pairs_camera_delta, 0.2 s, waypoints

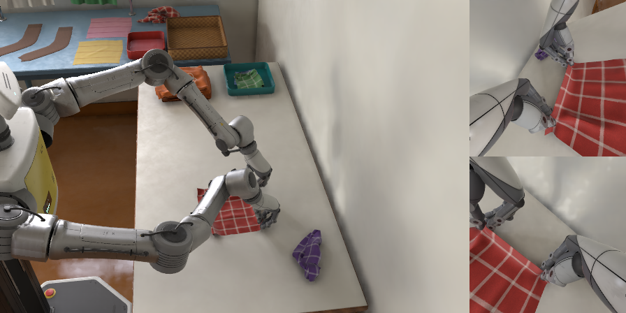R 90 216 1626, -16 75 65, 96 -3 27, 0, tips 18 47 135, 27 55 136, 6 56 136, -11 51 131. L 69 107 1741, -14 68 72, -82 -48 30, 0, tips 17 -42 135, 24 -52 135, 6 -50 135, -11 -51 131. Base. Camera 1288, 2 -74 -68

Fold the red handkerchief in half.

R: position x=+24 y=+0 z=+4 rotation rx=+0.1 ry=+0.3 rz=-0.3 thumb thumb_x=+3 thumb_y=+24 thumb_z=-11 index index_x=-6 index_y=-16 index_z=-7 middle middle_x=+0 middle_y=-10 middle_z=-4 ring ring_x=+0 ring_y=+1 ring_z=+0 | L: position x=+23 y=+1 z=+5 rotation rx=+0.3 ry=+1.0 rz=+0.3 thumb thumb_x=+3 thumb_y=-27 thumb_z=-11 index index_x=-3 index_y=+13 index_z=-6 middle middle_x=+0 middle_y=+7 middle_z=-4 ring ring_x=+0 ring_y=+0 ring_z=+0 | base forward=+0 left=+0 turn_left=+0.0
